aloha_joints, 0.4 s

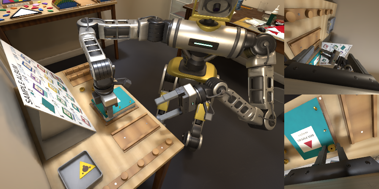R joints 95 65 -96 108 -88 88 83, 419 -304 54, 0 0 -100, 66 76 0, 31. L joints 39 19 -53 126 26 -57 120, 415 -94 141, 55 -78 -29, 26 -17 95, 110. Torso joints 287. Base. Camera 796 -59 582, -69 -19 -70, -30 95 4
[0.680, 0.328, -0.925, 2.207, 0.445, -1.001, 2.091, 1.00, 1.664, 1.136, -1.679, 1.879, -1.540, 1.537, 1.455, 0.28, 0.287, 0.000, 0.000, 0.000]

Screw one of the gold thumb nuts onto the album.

[0.682, 0.327, -0.924, 2.208, 0.446, -1.003, 2.092, 1.00, 1.662, 1.138, -1.675, 1.876, -1.534, 1.537, 0.469, 0.28, 0.287, 0.000, 0.000, 0.000]
